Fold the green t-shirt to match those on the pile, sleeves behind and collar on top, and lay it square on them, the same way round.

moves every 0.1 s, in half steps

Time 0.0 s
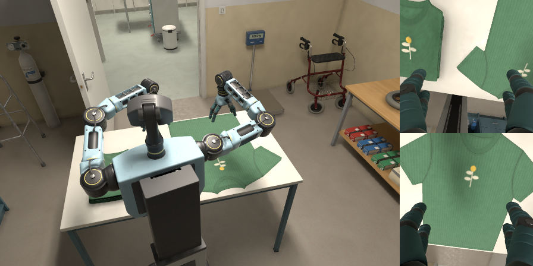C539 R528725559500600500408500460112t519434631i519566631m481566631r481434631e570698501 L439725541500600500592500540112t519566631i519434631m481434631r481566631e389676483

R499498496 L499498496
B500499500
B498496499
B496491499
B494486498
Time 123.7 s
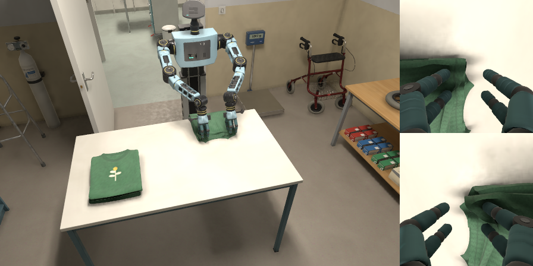C539 R502794603508595470477531592048t518468631i519532631m481532631r481468631e446721673 L548794614507595470523469408047t519532631i519469631m481469631r481532631e565720702

R505474480480500495500t500495500i500505500m500505500r500495500e489486493 L505474480480500495500t500505500i500494500m500494500r500505500
R501454496478500495500m500504500r500496500 L501454496479500493500
R496438514474500495500t500495500i500505500m500505500r500494500 L498438512475500493500t500505500i500495500m500494500r500505500
R489424539469500492500m500504500r500496500 L491424539469500492500i500496500r500504500
R484424560465500490500t500496500i500505500m500505500r500495500 L486424563463500491500t500505500i500495500m500495500r500505500
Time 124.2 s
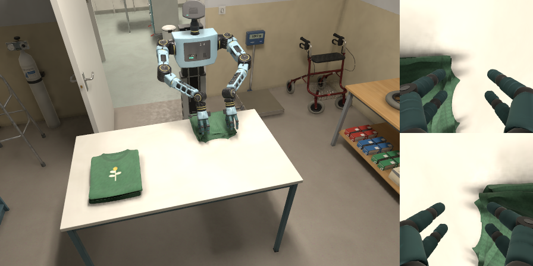C539 R502784602511588454479547586061t518461631i519538631m481538631r481462631e436716670 L548784613512588455521453414060t519538631i519462631m481462631r481538631e575715704

R480442576463500489500 L482442576463500491500r500504500
R480466580465500491500t500496500i500505500m500505500r500495500 L480466580465500493500t500504500i500495500m500495500r500505500
R480486580467500492500 L480486580469500494500t500503500
R482494578469500492500t500495500i500505500m500505500r500495500 L480494576469500494500t500504500i500495500m500495500r500505500
R480496578469500492500 L480496576469500492500
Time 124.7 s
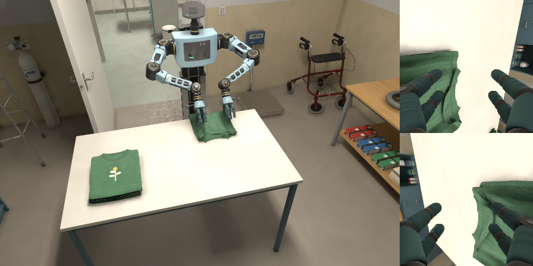C539 R499777617516573434482568571072t518456631i519543631m481543631r481456631e419714671 L545776628516573434518432429071t519544631i519456631m481456631r481543631e590712713

R482494576469500492500t500496500i500505500m500505500r500495500 L480496578469500492500t500504500i500495500m500495500r500505500
R480496578469500492500 L480494578469500492500t500503500m500497500
R482496576469500492500t500496500i500505500m500505500r500495500 L480494578469500492500t500505500i500495500m500496500r500505500
R482496576469500492500 L480494576467500492500m500497500
R483496572469500492500 L481496572469500492500
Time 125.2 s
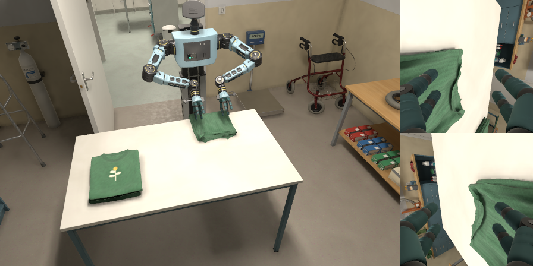C539 R495775632520556419486583554083t518450631i519549631m481549631r481450631e412718674 L541775643520556419513417446083t519550631i519450631m481451631r481549631e594717719

R487496553477500493500r500499500 L485498553476500495500
hold
hold
L500500502
hold
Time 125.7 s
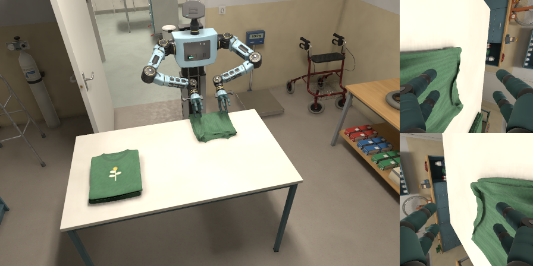C539 R494774638522547414489589545085t518450631i519550631m481550631r481450631e411721675 L539775649521547414512412455085t519551631i519449631m481450631r481550631e595720720

hold
R497500510 L499498508m500499500
R494500515498500500500t500499500i500501500m500501500r500499500e504500501 L498500514498500498500t500501500r500501500
R491502525494500499500e502502500 L495500524494500497500
R490500531492502499500t500498500i500502500m500502500r500498500 L492500533490500497500t500501500i500498500m500498500r500502500
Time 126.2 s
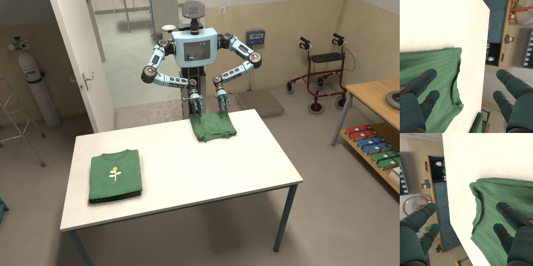C539 R493775640521546414489589544086t518449631i519551631m481551631r481449631e411721675 L539775651521546414511411455086t519551631i519449631m481450631r481551631e595721721

R489502543488500497500 L488502545488500498500
R486502551486500496500t500498500i500502500m500502500r500498500 L487502553488500498500t500502500i500497500m500497500r500502500e496516503
R482504560484500496500i500502500 L484504560486500496500e494520503
R480504566484500496500t500498500i500503500m500502500r500498500 L483504566484500496500t500503500i500498500m500498500r500502500e490524503
R477506574484502496500i500502500m500502500 L481508574482500496500e486532502
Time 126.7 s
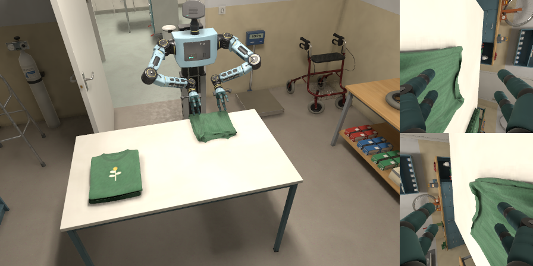C539 R490775650522537410491593536090t518447631i519553631m481553631r481447631e411725676 L536775661522538410509407464091t519553631i519447632m481447631r481553631e594725722

R476508580484500496500t500498500i500502500m500503500r500497500 L480510580482500496500t500502500i500498500m500498500r500503500e483540506
R477510584484500496500i500502500e503554525 L477510586484500496500e484554518
R477514588484500496500t500497500i500503500m500503500r500497500e495568538 L479512588484500496500t500502500i500497500m500497500r500503500e485566536
R476518594484502496500i500502500e489580553 L476516594484500496500e486578551
R475522598484502496500i500502500m500502500r500498500e488584563 L475522600484500496500t500502500i500498500m500497500r500502500e484582562
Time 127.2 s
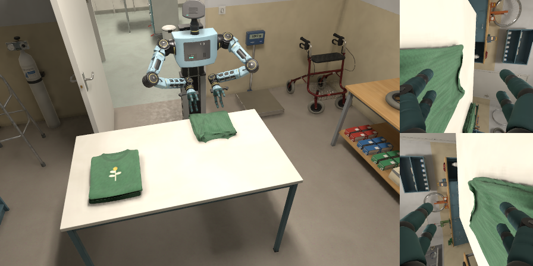C539 R485777667523527406494596526097t518443631i519556631m481556631r481444631e411736682 L532777678522527406506404474097t519556631i519444632m481444632r481556631e591736726

R475530600484500496500e487584573 L475532602486500496500e479584570
R475540598486500498500t500499500i500501500m500501500r500499500e484580579 L477540598486500496500i500499500e478580576
R479548586490500499500i500501500e482570580 L479548586e478570580
R483552572492500499500e480558580 L483552572492500497500e480560580
R487562555e478548578 L487562555e480548578
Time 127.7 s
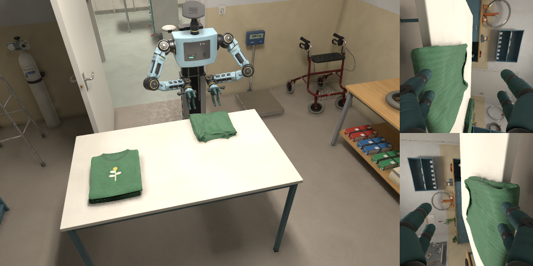C539 R481785685523518404496598518100t518442631i519558631m481558631r481442631e408752697 L528785697523518404504402482099t519558631i519442631m481442631r481558631e587751742

R489570541e480540576 L491570541498500500500e481542574
R492576529e483534572 L492576529e481534570
R494576519e492528560 L495576520e479528554
R497570510 L497570510
R498560502 L500560502
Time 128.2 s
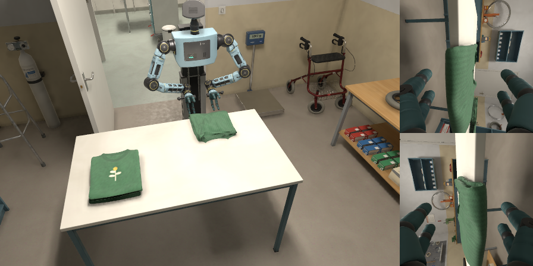C539 R479800691523516404496599516100t518442631i519558631m481558631r481442631e406759711 L526800703524517404504401484099t519558631i519442631m481442631r481558631e582758754

R501550492 L503548490
R504540484 L504538484
R504528482 L504528484
R504520486 L504520486
R503510492 L503512492
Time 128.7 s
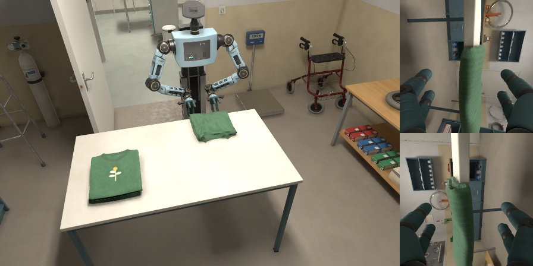C539 R480808688523517404496599516100t518442631i519558631m481558631r481442631e408761712 L527808700523517404504401483099t519558631i519442631m481442631r481558631e580760754

hold
hold
hold
R505498489i500499500m500499500r500501500 L507498489
R511498473t500505501i500492502m500492502r500508502 L515496474t500496500i500507501m500507501r500493501
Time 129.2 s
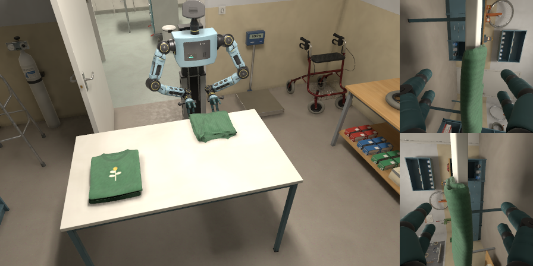C539 R481809687523517404496599517100t518442631i519558631m481557631r481443631e408761712 L528809698523517404504402483099t519558631i519442631m481442631r481558631e580760754

R520496454t500504500i500496500m500496500r500504500 L524494455i500504500m500504500r500496500
R523494442t500507501i500489502m500490502r500510502 L527494443t500496500
R526490435t500502499i500498499m500499499r500501499 L528492435t500496499i500502499m500502499r500498499
R524490435t500503499i500498499m500498499r500502499 L528492435i500503499m500503499r500497499
R520490440t500503500i500499499 L524492441t500496500i500504500m500504500r500496500
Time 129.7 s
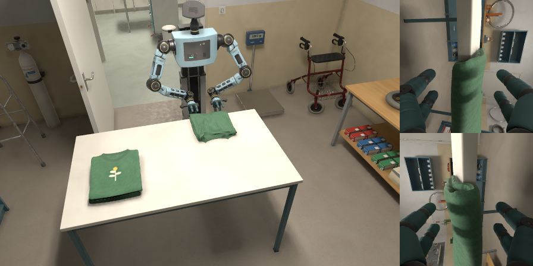C539 R485807675523517404496599517086t518449631i519550631m481551632r481449632e410759708 L533807686523517404504402483086t519551631i519448631m481448631r481551631e583757750

R514492451t500505500i500497499m500498499r500502499e507488475 L516490452t500495500i500504500m500505500r500495500
R508488469t500505500i500496500m500496500r500504500 L510488471i500505500m500505500r500495500
R504488486t500504500i500495500m500496500r500504500 L504486486t500495500
R500484502t500504500i500496500m500495500r500505500 L500486502i500505500m500505500r500495500
R497484512t500505500i500495500m500496500r500504500 L497484512t500496500i500505500m500505500r500495500
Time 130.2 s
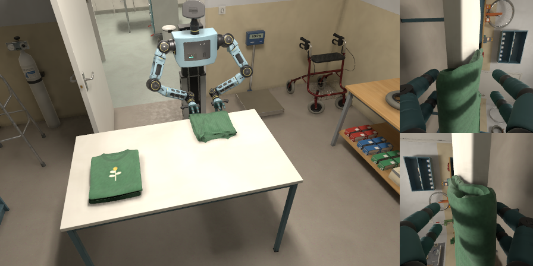C539 R487805670523517404496598517074t518455631i519545631m481546631r481454631e411758704 L535805681523518404504402483074t519544631i519454631m481454631r481545631e585755748

R496482516i500496500m500496500r500504500 L496482516t500487499i500518499m500519499r500481499
R496482518t500505500i500495500m500495500r500505500 L496482518t500495500i500505500m500505500r500495500
R496482516i500496500 L496482516i500503500m500503500r500497500e506496499
R496484514t500505500i500495500m500495500r500505500 L496484516t500500501i500501500m500499500r500501500
R497486512i500495500m500495500r500505500 L497484512i500501500m500501500
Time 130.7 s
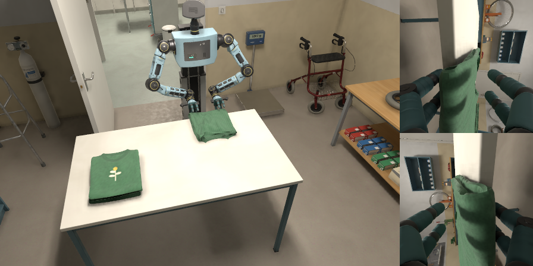C539 R486802673523517404496598517061t518462631i519539631m481540631r481460631e409757704 L534802684523518404504402483059t519538631i519463631m481462631r481537631e586754749

R497488510t500505500i500495500m500495500r500505500 L497488510t500495500i500504500m500504500r500496500
R497490508i500495500m500495500r500505500 L499490508t500495499i500508499m500509499r500491499
R499494506t500505500i500495500m500495500r500505500 L499494506t500496500i500505500m500504500r500496500
R499498506i500495500m500495500r500505500 L499498504t500496500i500505500m500505500r500495500
R499502504t500504499i500495499m500495499r500505499 L498502504t500490499i500513498m500513498r500487498
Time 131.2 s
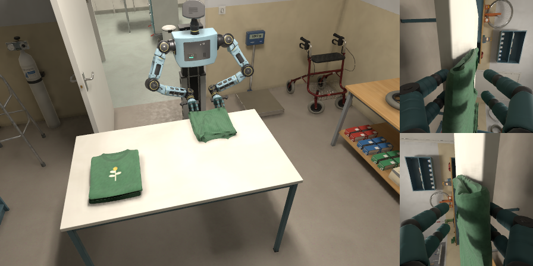C539 R486800674523517404496598517048t518468631i519532631m481533631r481467631e408757705 L534800685523518404504402483046t519531631i519469631m481469631r481531631e587754749

R499504504t500512497i500482496m500482496r500518496 L498504504t500497500i500504500m500505500r500496500
R500506502t500505500i500495500m500495500r500505500 L499506504t500491498i500514497m500514497r500487497
R499506504t500500501i500500501r500501501 L500506502t500498500i500502500m500502500r500498500
R499506504t500504500i500493499m500493499r500507499 L500506502t500493499i500508499m500508499r500491499
R498506504t500514496i500480494m500480494r500520494 L498506502t500500501i500499501m500499501r500501501
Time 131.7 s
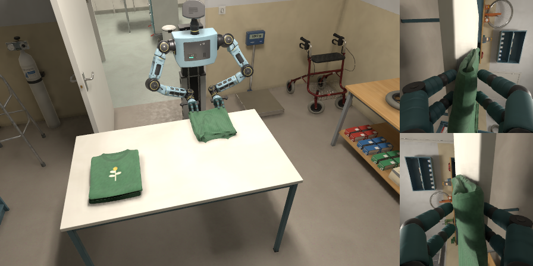C539 R486802674523517404496599517031t518476630i519522630m481523630r481477630e409757705 L534802686523517404504402483025t519522630i519481630m481480630r481519629e587754749

R498508502t500516495i500477492m500478492r500523492 L499506504t500496499i500506499m500506499r500494499
R498508502t500521492i500471486m500471486r500529486 L499508504t500490498i500515496m500515496r500486496
R500506502t500515495i500480491m500480491r500520491 L499508504t500484495i500523491m500523491r500477491
R499506504t500510497i500485494m500484494r500516493 Lt500482493i500525488m500526488r500475488
R499506504t500510497 L498506502t500487496i500517492m500520491r500480491
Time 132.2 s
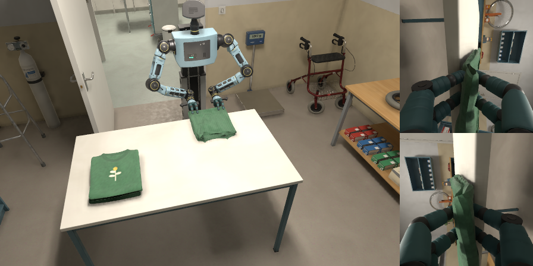C539 R486803674523517404496599517005t518488628i519509627m481509627r481490627e409758705 L534803686523517404504402483003t519512628i519493627m481490628r481510628e586755750

R499506504 L498506502t500490496i500514493m500518492r500483492
R500506502t500513495i500481490m500481491r500520490 L500508502t500488496i500517492m500520490r500480490
R500506502t500515493i500477487m500478488r500524487 L499506504t500487494i500520490m500523488r500477488
R500508502t500517492i500475485m500476486r500526485 L499506504t500484493i500523487m500526485r500474485
R499510504t500518491i500473484m500474484r500528483 L499510504t500482491i500526484m500529482r500471483
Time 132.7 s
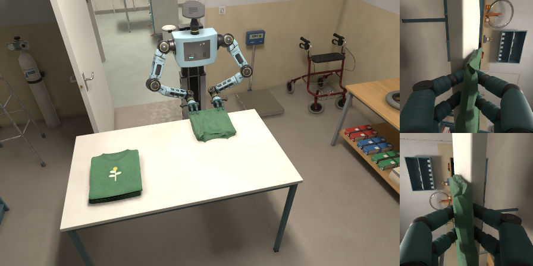C539 R486805674523517404496599517004t518489628i519509627m481509627r481490628e410758706 L534805686523517404504402483003t519512629i519493627m481490629r481510628e585756750

R499512504 L499512504t500481490i500526483m500530481r500470481
R499510504r500528483
Ri500473483 Li500526483
Rt500519491 L500502502
hold
hold
Rm500473483
Rr500528482
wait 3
R498498500
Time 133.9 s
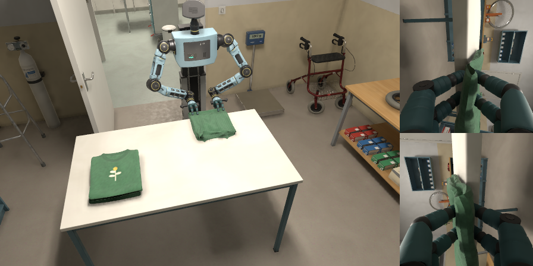C539 R486806675523517404496599517004t518489628i519508628m481509628r481490628e410759707 L534806687523517404504402483002t519512629i519493627m481490629r481510628e584756750

R498496500502500500500 L500496500502500500500
R498494500504500501500 L500494500504500501500
R500490500506500501500 L500490500506500501500
R500488500508500501500 L500486500508500501500
R500484498510500503500 L498482500510500503500
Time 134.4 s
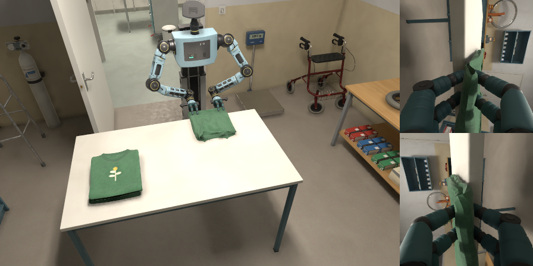C539 R486805675523521405495598520003t518489628i519508628m481509628r481490628e409758706 L534805686523521405505402480002t519512629i519493627m481490629r481510628e586755750

R501478496514500504500 L498478498512500503500
R501474496516500504500r500529482 L501474496514500504500
R501470496518500504500 L502470496518500504500
R501466496518500504500 L502466496520500505500
R501462494520500505500i500472482 L501462494522500505500
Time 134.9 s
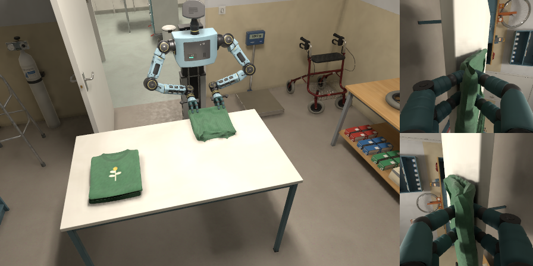C539 R486800674522532408492595532003t518489628i519509628m481509628r481491628e406755704 L534800686522533408508406468002t519512628i519493627m481490629r481510628e590752750

R503458494522500505500 L501460492522500505500
R503454492524500505500e487476476 L501454492524500505500
R503450490526500505500 L501452490526500505500
R502446488527500507500 L503446488527500507500e522470483
R504444484529500508500 L504444486529500508500e521468478
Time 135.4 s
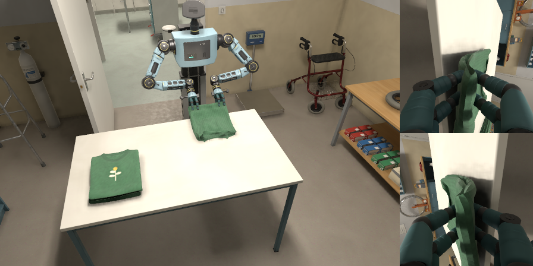C539 R486790672521549416488587548003t518490628i519509628m481509628r481491628e403751700 L535790683521550416512413452002t519511628i519493628m481490629r481510628e595747749

R504440482531500508500 L504440482529500508500
R505438478531500508500 L505436478531500508500
R507434477533500508500 L505434474533500508500
R507430475533500508500 L506430472533500508500
R507426473533500508500 L506428472533500508500
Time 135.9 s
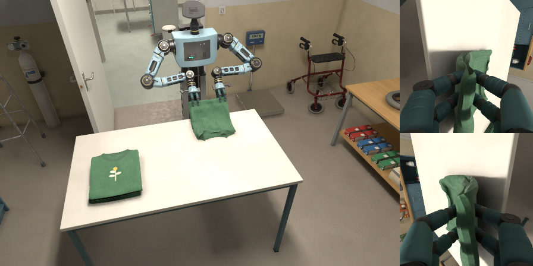C539 R487778667517569429484573567003t518490628i519509628m481509628r481491628e403746693 L536778679517569429517427434002t519511628i519493628m481489629r481509628e598740743

R507424473533500508500m500472482 L506424472533500508500i500527482r500471482
R507420475533500508500 L505420476533500508500
R505418478531500508500 L505418478531500508500
R505414480529500508500t500518490 L505414480531500508500
R504410482529500508500e538458454 L503410480529500508500
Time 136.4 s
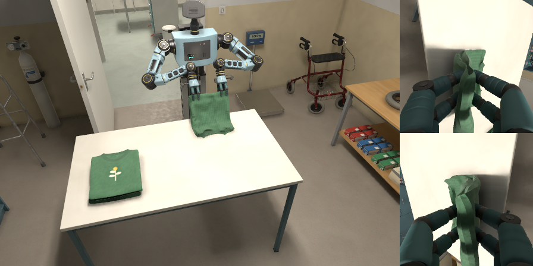C539 R489762662513583446480555581003t518490628i519509629m481509628r481491628e409740686 L537762674513584447520445419002t519511628i519492628m481489630r481509628e598733734

R504404484530500506500e537438446 L502404482530500506500e487456444
R504402486528500506500e531420444 L502402484528502506500e491438442
R503402488524500505500e523408446 L502402488524502505500e498420449
R503404492518500504500e518404454 L501402492520500505500e503410458
R501406496512500503500e511402463 L501408496e508406471
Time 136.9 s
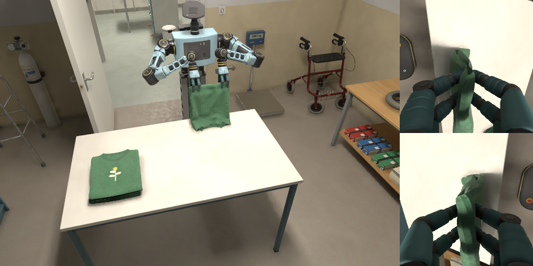C539 R490743659509592461478540589003t518490628i519509629m481509628r481491628e415725675 L538742671509592462522460411002t519510628i519492628m481489630r481508628e597720723

R500412500e504406472 L500412500e505408478
R498418502504500501500t501518491e501412480 L499418504504500501500m500532479e503414488
R497424506e500420488 L499424506e505424493
R497430508e499426492 L499430506e504432497
R497434508e499432496 L499436508e504436502
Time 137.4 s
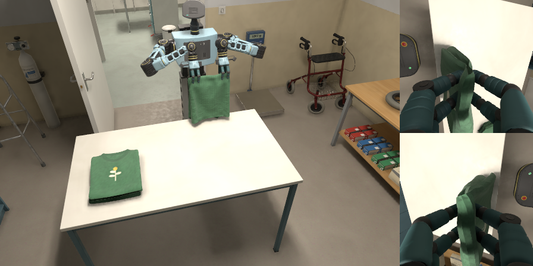C539 R489727659509593463478538590003t519490628i519509629m481509628r481491628e415707671 L538727671509593464522463410002t519510628i519492628m481489630r481508628e598703720

R497440508e496434499 L497440508e500440502
R497446508e496438501 L497446510e501444506
R497454508e496446503 L497452510e501450508
R499460508e498456504 L497458508e501458508
R499466508e498464504 L499466508e501466508
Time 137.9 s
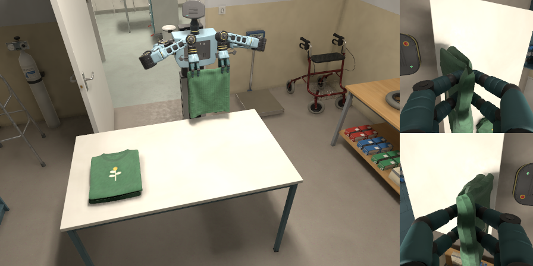C539 R489717661509593463478538590003t519490628i519509629m481509628r481491628e414695671 L537716672509593464522463410002t519510628i519492628m481489630r481508628e598692721

R499472508e498470504 L499472506e499472506
R497480506e495474505 L499480506e501478506
R497486506e495478505 L498488504e501480506
Re496486503 L498492504
hold
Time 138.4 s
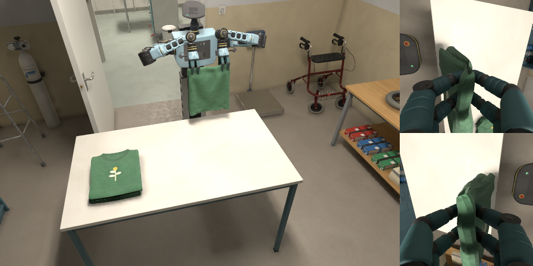C539 R489713661509593464478538590003t519490628i519509629m481509628r481491628e413689672 L537713673509593464522463410002t519510628i519492628m481489630r481508628e598686723

hold
hold
hold
hold
hold
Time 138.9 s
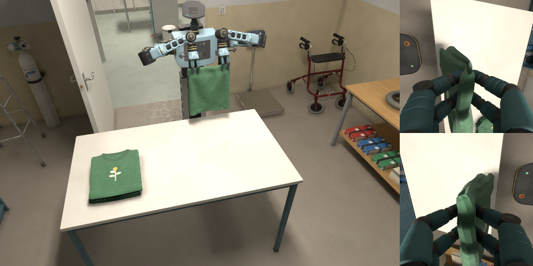C539 R489713661509593464478538590003t519490628i519509629m481509628r481491628e413689672 L537713673509593464522463410002t519510628i519492628m481489630r481508628e598686723

hold
hold
hold
hold
hold
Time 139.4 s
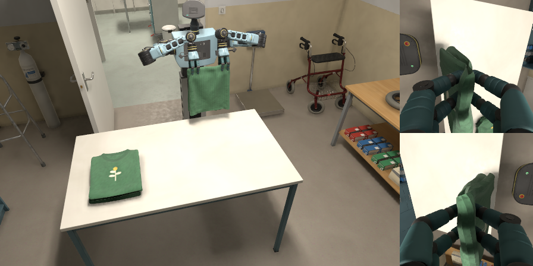C539 R489713661509593464478538590003t519490628i519509629m481509628r481491628e413689672 L537713673509593464522463410002t519510628i519492628m481489630r481508628e598686723

hold
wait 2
B501496500
B503490500
B506482500
L492498499500500500500 B509474500
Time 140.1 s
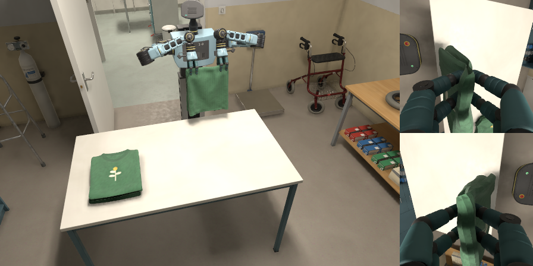C539 R485713659509593463478538590003t519490628i519509629m481509628r481491628e410689670 L533713671509593464522463410002t519510628i519492628m481489630r481508628e595686721

B511466500
B513459500
B514453499
B516448499
B518444500
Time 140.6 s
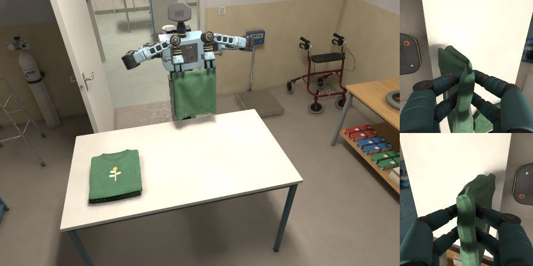C539 R463713646509593463478538590003t519490628i519509629m481509628r481491628e390689658 L511713658509593464522463410002t519510628i519492628m481489630r481508628e575686709

B520439500
R498500500 B521435500
L496500499 B521432499
B522431499
B522430499
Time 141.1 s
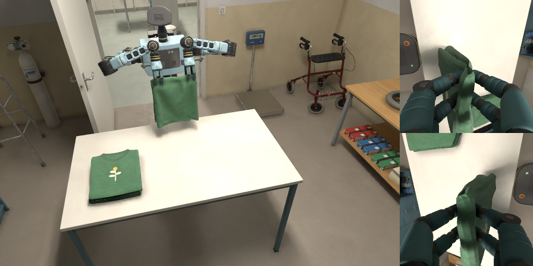C539 R432713627509593464478538590003t519490628i519509629m481509628r481491628e359689640 L480713638509593464522463410002t519510628i519492628m481489630r481508628e544686690

B522430500
B522430500
B522432500
B521435499
B520438499
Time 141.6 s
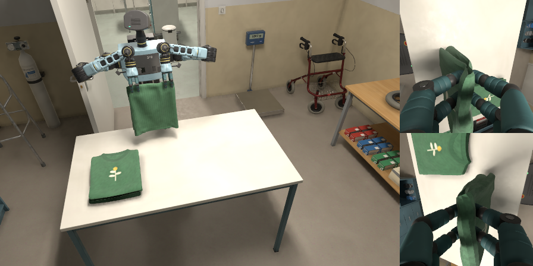C539 R399713607509593464479537590003t519490628i519509629m481509628r481491628e327689620 L447713618509593464521463410002t519510628i519492628m481489630r481508628e512686670

B518442500
B517446500
B515452500
B513458500
B511465500
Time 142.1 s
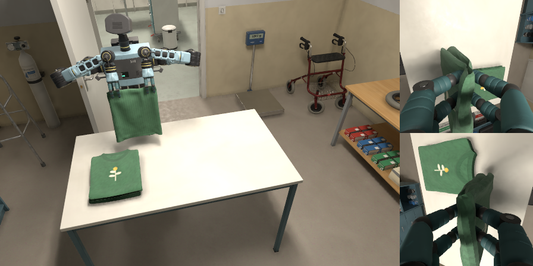C539 R376713593509593464479538590003t519490628i519509629m481509628r481491628e302689605 L424713605509593464521463410002t519510628i519492628m481489630r481508628e487686655

B509472499
B507480500
B504487500
hold
hold
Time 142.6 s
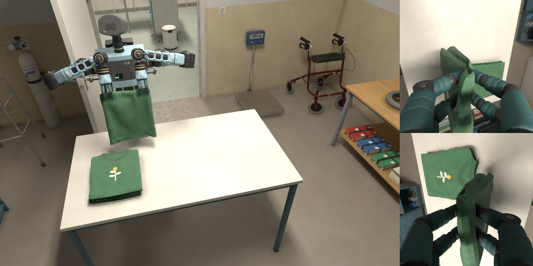C539 R369713589509593464479538590003t519490628i519509629m481509628r481491628e294689600 L417713600509593464521463410002t519510628i519492628m481489630r481508628e479686650

hold
hold
hold
hold
hold
